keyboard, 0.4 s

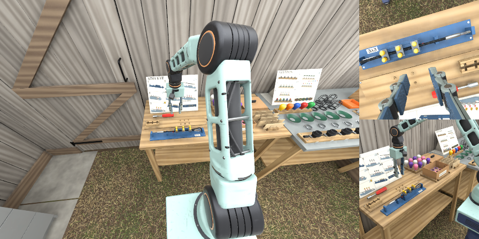R -25 516 570, 0 100 1, -100 0 -9, 40. Base. Camera 725, 0 73 69, 100 0 0

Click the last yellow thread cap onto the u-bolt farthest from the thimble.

esc
